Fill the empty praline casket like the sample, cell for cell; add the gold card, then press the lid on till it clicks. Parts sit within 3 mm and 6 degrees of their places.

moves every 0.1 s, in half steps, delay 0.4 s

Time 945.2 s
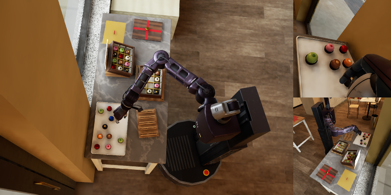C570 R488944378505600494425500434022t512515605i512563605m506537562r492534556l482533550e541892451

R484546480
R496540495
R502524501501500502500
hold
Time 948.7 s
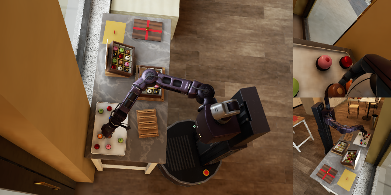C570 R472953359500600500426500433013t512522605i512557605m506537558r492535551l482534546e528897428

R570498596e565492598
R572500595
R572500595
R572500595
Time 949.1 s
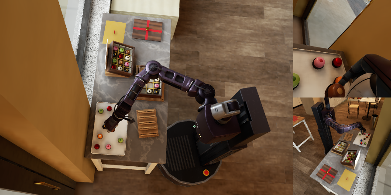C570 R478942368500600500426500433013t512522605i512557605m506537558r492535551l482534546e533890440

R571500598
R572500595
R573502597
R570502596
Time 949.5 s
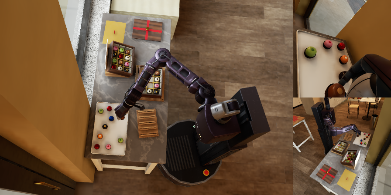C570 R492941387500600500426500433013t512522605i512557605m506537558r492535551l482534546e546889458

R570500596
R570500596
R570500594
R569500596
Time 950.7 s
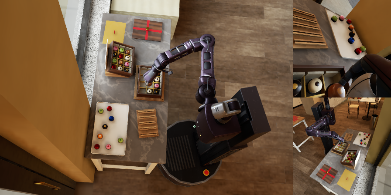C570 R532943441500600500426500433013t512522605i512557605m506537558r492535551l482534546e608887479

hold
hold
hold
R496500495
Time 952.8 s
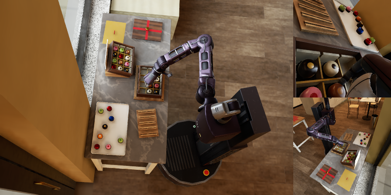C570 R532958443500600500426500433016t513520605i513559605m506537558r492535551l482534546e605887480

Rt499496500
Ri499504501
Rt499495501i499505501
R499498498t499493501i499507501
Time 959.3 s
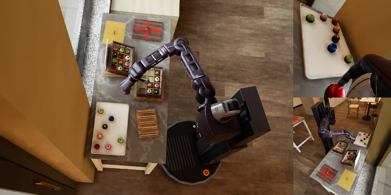C570 R499942426499600500425500434013t512520605i513556606m506537558r491534551l482533547e570888474

R591502573t502506499l501501499
R580512564
R563524550
R536538529
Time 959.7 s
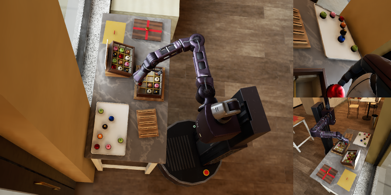C570 R518942441499600500425500434013t512520605i513556606m506537558r491534551l482533547e592887479

R514542511
R500530500
hold
R499502498
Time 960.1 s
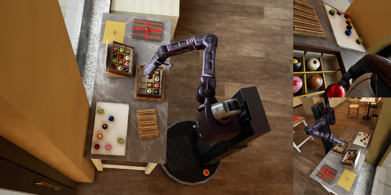C570 R532945453500600500425500434013t514520605i513556606m506537558r491535551l482534546e611885479

Rt499506499
hold
hold
hold
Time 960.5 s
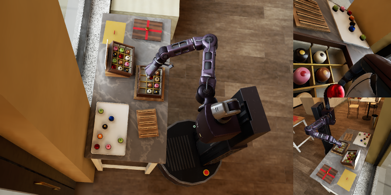C570 R533950454500600500425500433013t514520605i513556606m506537558r491535551l482534546e611885479

R497500497
hold
R497500497
hold
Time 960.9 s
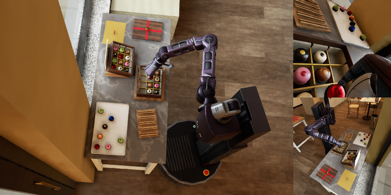C570 R533950454500600500425500433013t513520605i513556606m506537558r491535551l482534546e611885479

hold
hold
R499518498
R499536498
R499542498
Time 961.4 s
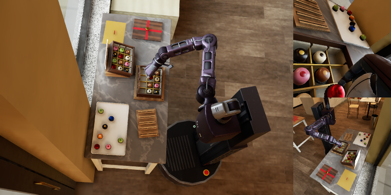C570 R533950453500600500425500433013t512520605i513556606m506537558r491535551l482534546e611885479

R499534498t501504499i500496499
R499518498t500501500i500499500
Rt500499500i500501500
Rt500497500i500503500
Rt500497500i500503500
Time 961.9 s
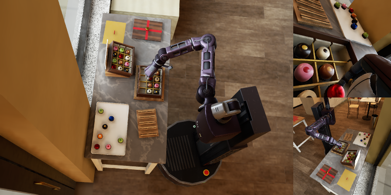C570 R533955453500600500425500433013t512520605i513556606m506537558r491535551l482534546e609886479

hold
Ri500502500
Rt499497500
Ri500502500
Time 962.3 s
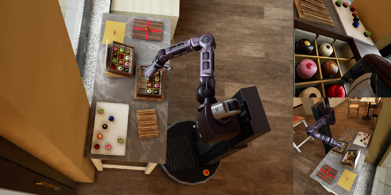C570 R533957454500600500425500433016t513519605i513557606m506537558r491535551l482534546e608886479

hold
Rt499497500
Rt499496500i500503500
hold
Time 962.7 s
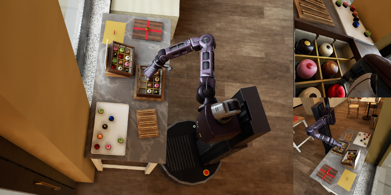C570 R533957453500600500425500434017t513518604i513559605m506537558r491535551l482534546e608886479

R499500498
R499498498t499495500
R499496498i500504501
R499492498t499493501i500506501
R499490498
R499480498t499494500i500505500
R499464498t499495500
R491448490t500501500i500501500m500500502r500500502l500500501
R475438478502500501500t501504500i500499500m500500503
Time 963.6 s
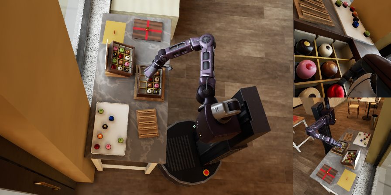C570 R533957454500600500425500434020t513516604i513561606m506537558r491535551l482534546e608886479

R453448460503502503500i500498500m500500504l500500502
R426470443506502505500r500500502
R410492429506502507500t500502500
R402500423508504506500l500500501
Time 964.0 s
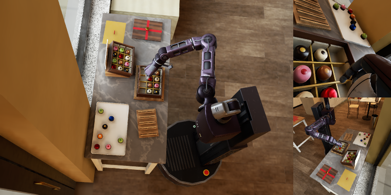C570 R532950453500600500425500434028t512511605i513565606m506537558r491535551l482534546e610885479

R404500422506504507500r500500501
R406498424506504507500
R406500424506504507500l500499501
R406500424509504508500r500499501
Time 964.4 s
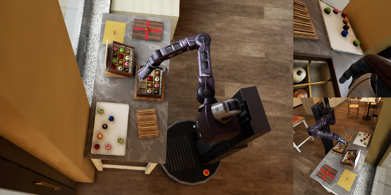C570 R520944444498600504425500434023t513515605i513564606m506537562r491535554l482534548e598885480

R404500424509502508500e394514454
R405498426509502508500l501500501
R405498426509504508500
R407500426508504506500
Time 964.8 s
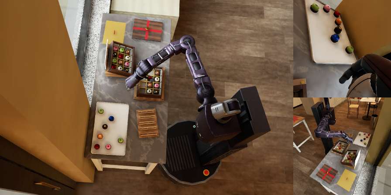C570 R501944430494600508423501436022t513515605i513563606m506537562r491535555l482534549e576888476

R407500426507504508500
R407500426507504508500
R415508433507502508500e430504419
R432522447506502507500e445510427
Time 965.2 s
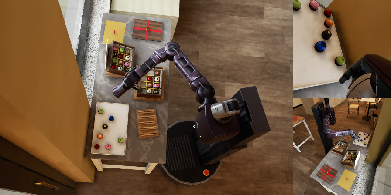C570 R482944416491599513422501438022t513515605i513563606m506537562r491534556l482533550e556891466

R456536465e466516448
R480546483
R495538497
R502522501
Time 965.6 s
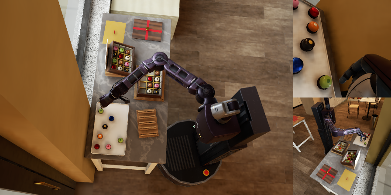C570 R464945402487598517420500440022t513515605i513563606m506537562r491534556l482533550e539893450

hold
hold
hold
hold
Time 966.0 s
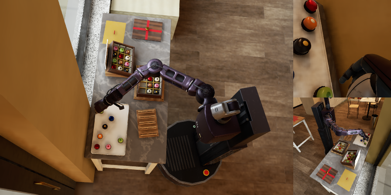C570 R458952397486597519420500440022t513515605i513563606m506537562r491534556l482533550e535897442

hold
R504498501
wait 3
R503510497
R503522497502500499500t500506500i500494500
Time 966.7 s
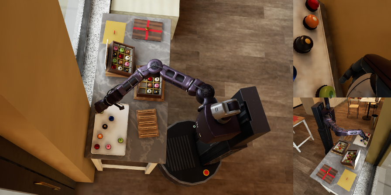C570 R458953397485597519420500440022t513515605i513563606m506537562r491534556l482533550e535897443

R503526497
R502522499i500493500
R502512499t500505500i500493500
Rt500501499i500497499
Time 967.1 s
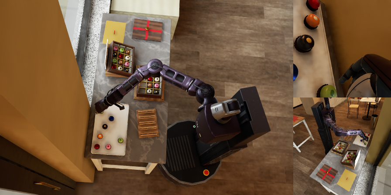C570 R458954398486597519420500440022t513516605i513563606m506537562r491534556l482533550e535897443

Rt500505499i500494498m500500499r500500499l500500499
Rm500500498r500500498l500500498
R502500499t501507499i501494499m500500497r500500497
Rt501506499l500500498
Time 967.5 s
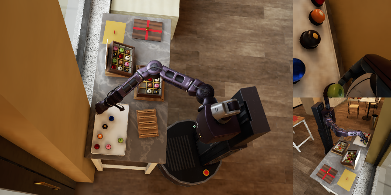C570 R458958398486597520420500440014t512520605i513557606m506537562r491534556l482533550e535899442

hold
Rm500500498r500501498l500500498
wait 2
R504472499
R504442499
R510418505
R521416515
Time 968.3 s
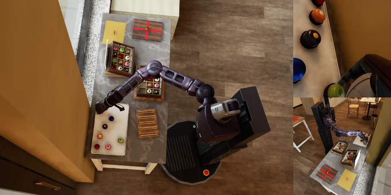C570 R458958398486597520420500440013t513521605i513556606m506537558r491534551l482533546e535899442

R547440538
R570468558
R585490575e573484585
R590498577
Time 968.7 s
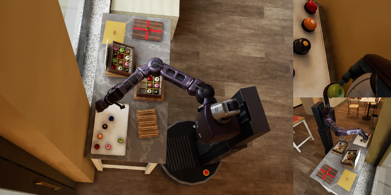C570 R459947398486597520420500440013t513521605i513556606m506537557r491534551l482533546e536896444

R592500577
R589500576
R590500577
R589500576
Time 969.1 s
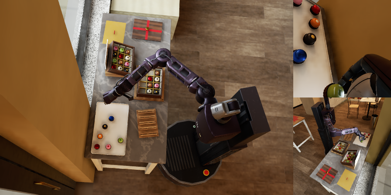C570 R472941410485597520420500440013t513521605i513556606m506537557r491534551l482533546e545892457

R589500576
R590500577
R590500577
R588500576
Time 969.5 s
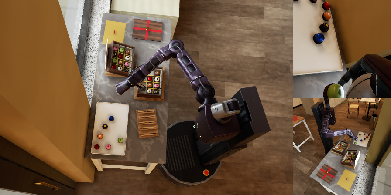C570 R490941425485597520420500440013t513521605i513556606m506537557r491534551l482533546e564890470

R588500576e612486512
R588502578e614488504
R588500576e616488497
R585502575e605484489
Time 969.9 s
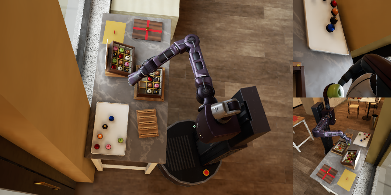C570 R507941440485597520420500440013t513521605i513556606m506537557r491534551l482533546e585887478

R573512564e581490486
R557524550e557500487
R531538526e525504494
R511540509
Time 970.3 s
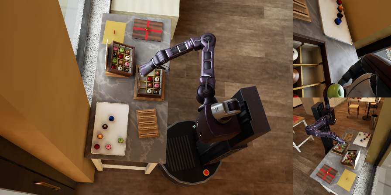C570 R524941455485597520420500440013t513521605i513556606m506537557r491534551l482533546e608884479

R500530500
R499514496
hold
hold
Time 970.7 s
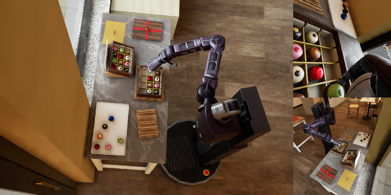C570 R534945464485597520420500440013t513521605i513556606m506537557r491534551l482533546e621883477

hold
hold
hold
R497500497
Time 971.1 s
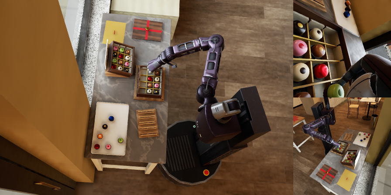C570 R534949464486597520420500440013t513521605i513556606m506537557r491534551l482533546e619883477

R494500495
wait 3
R499518498
R499536498
R499544498
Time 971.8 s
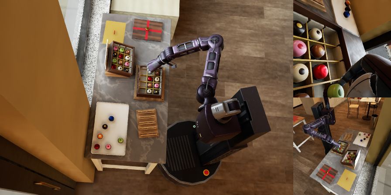C570 R534950464486597520420500440013t513521605i513556606m506537557r491534551l482533546e619883478

R499534498t500504499i500496499
R499520498t500501500i500499500
Rt500499500i500501500
Rt500497500i500503500
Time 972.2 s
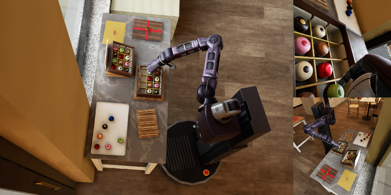C570 R534954464486597520420500440013t513521605i513556606m506537557r491534551l482533546e617883478

Rt500497500i500503500
hold
hold
Rt501497500i500502500
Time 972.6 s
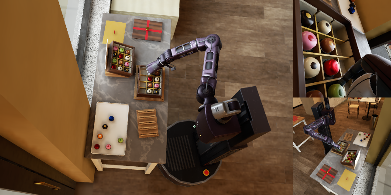C570 R534957464486597520420500440014t512520605i513558606m506537557r491534551l482533546e616884478

Rt501496500i500503500
hold
Rt501495500
Rt501495501i500504501
Rt502495501
Rt502495501
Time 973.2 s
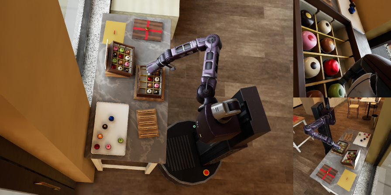C570 R534958464486597520420500440016t512519604i513558605m506537557r491534551l482533546e616884478

R499498496t502492501i500507500
R499496496
R499492496t503491501i500508500
R501490496i499507500
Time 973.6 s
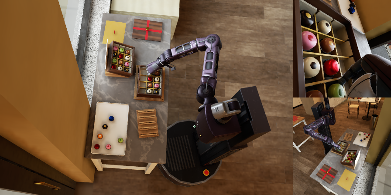C570 R534957464486597520420500440016t512519604i513559606m506537557r491534551l482533546e616884478

R501480496t503492500i499507500
R501464496e518498497
R492446486t499501499i499500500m500500502r500500502l500500501e510500497
R480438468498502501500t498505500i500497500m500500504l501499502
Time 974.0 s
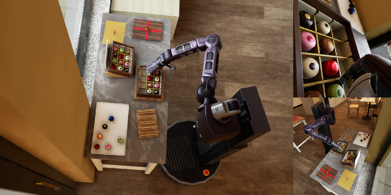C570 R533957464486597520420500440020t512516605i514561605m506537557r491534551l482533546e616884478

R461450441496504499500t498506500i500496500l501500503
R446472416495506497500r500500502l501499502
R435492402495508497500m500500502l500500501
R431498395494508500500l500500501
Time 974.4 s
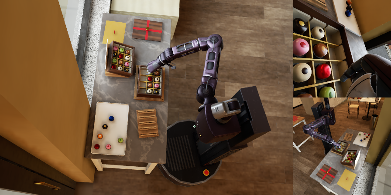C570 R533950463486597520420500440030t515510605i513567605m506537558r491534552l482533546e618883478

R434500397494508500500r500500501
R433498395493506498500
R434500397493508498500
R433500395494508500500
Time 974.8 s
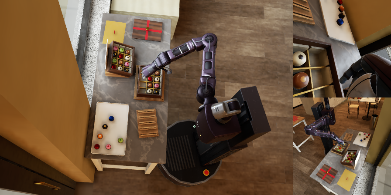C570 R524944449488598518418500443023t513515605i513563605m506537562r492534554l482532549e607884479

R433500395494508500500
R434498397493508498500
R434498397493508498500e390506445
R436498398494506500500e394504433
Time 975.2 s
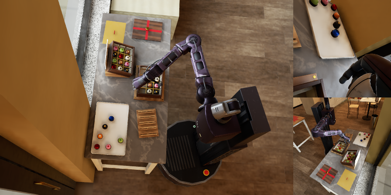C570 R511944429490599514415498447022t513515605i513563605m506537563r492534555l482533550e585887478

R435498396494506500500e401504427
R436500398494506500500e409512421
R436500398494508500500e416510415
R436500398494508500500e423506410
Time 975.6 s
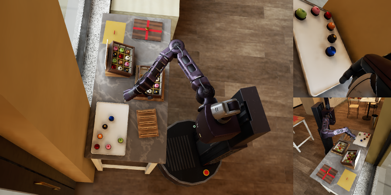C570 R499944412492599510412498452022t513515605i513563605m506537563r492534555l482533550e562890469

R435500396494508500500e430506404
R436498398494508500500
R437498400494506500500
R434498399494506500500
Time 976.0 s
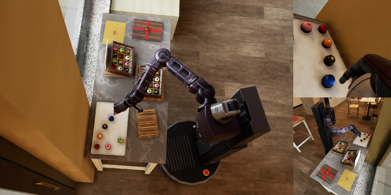C570 R486944392493600507410497456022t513515605i513563605m506537563r492534555l482533550e543891454

R437500400494508500500
R436500398494508500500
R443508408494506500500
R450522425494506502500
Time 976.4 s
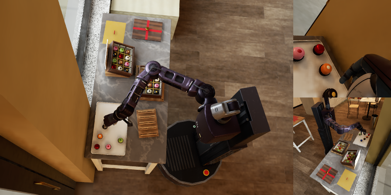C570 R471944369495600502408496461022t513515605i513563605m506537563r492534555l482533550e530893435

R467536453
R485546477
R496540495
hold
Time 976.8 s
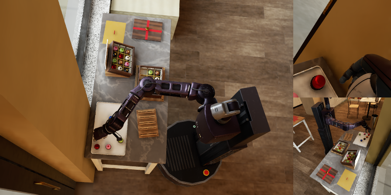C570 R459944349496600498406496466022t513515605i513563605m506537563r492534555l482533550e524895412

hold
R502500499500500500500
hold
hold
